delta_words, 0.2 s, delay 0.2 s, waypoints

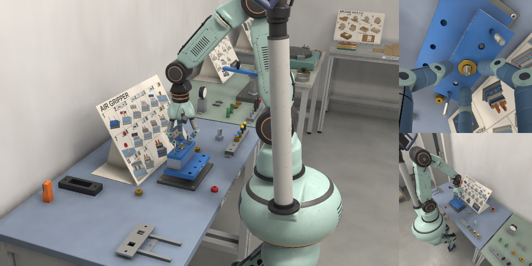R -41 637 1356, 5 100 1, -94 5 34, 35, tips 0 -25 146, 22 12 147, -22 12 146. Base. Camera 768, 1 41 91, 100 -3 0

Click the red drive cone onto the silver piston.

R up 24 tipleft 2 close 1t500500500i499500499m500500500 B500500500
